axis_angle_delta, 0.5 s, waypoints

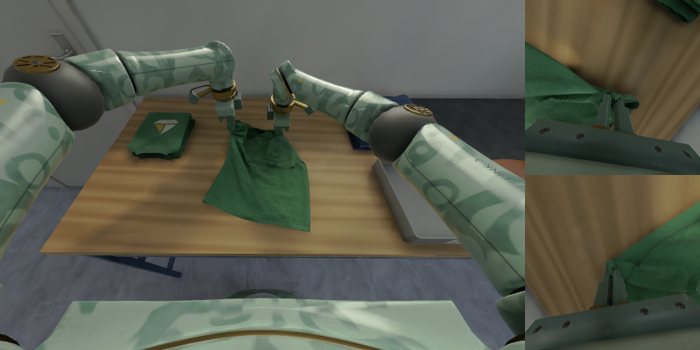R 661 -59 33, 21 1 -98, -98 1 -21, 4. L 643 104 74, 13 -1 -99, 99 8 13, 8. Base. Head 0 55. Camera 159 0 471, 57 0 -82, 0 -100 0

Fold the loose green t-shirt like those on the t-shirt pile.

right position: 0.0 0.0 0.0; gripper: 0.0
left position: -2.0 2.1 0.1; rotation: -0.12 0.39 0.91 3.9; gripper: 0.8
base: 0.0 0.0 0.0
